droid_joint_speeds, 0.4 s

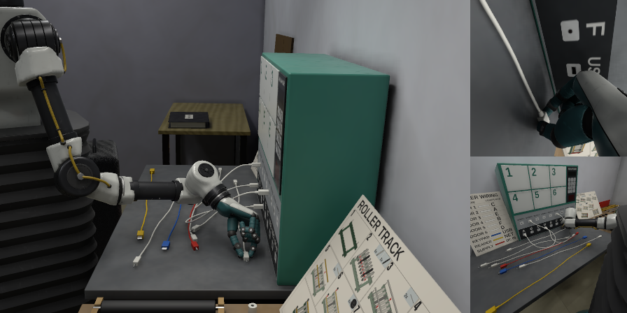R joints 4 20 76 -33 -62 24, 405 -521 834, -28 -60 -75, 91 -42 0, 0, tips 15 36 124, 16 59 126, 6 44 70, -10 40 62, -21 39 56. Torso joints 432. Base. Camera -155 -1389 1386, 50 82 -28, 86 -51 2

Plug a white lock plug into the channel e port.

[-0.04, 0.05, 0.20, 0.11, -0.12, -0.11, 1.00, 0.003, 0.017, -0.007, 0.003, -0.015, -0.006, 0.000, 0.000, -0.006, 0.000, 0.000, -0.006, -0.002, 0.000, -0.006, 0.000, 0.000, 0.000, 0.000]
